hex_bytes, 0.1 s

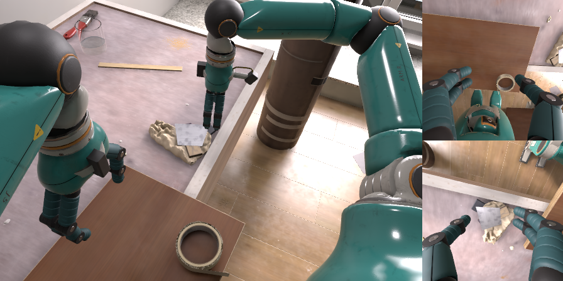R 42 510 511, 0 100 -1, -13 -1 -99, 76, tips 0 -48 146, 12 44 147, -12 44 147. L -138 395 202, 0 100 0, 40 0 92, 77, tips 0 49 146, 12 -45 147, -12 -45 147. Camera 1378, 5 77 63, 100 -7 0

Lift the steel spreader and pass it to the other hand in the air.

7397C78D17FC7FB7AA8F88008CB7F38007617F38007617F38008018008008008007B880075F80080086C7F380086C7F3
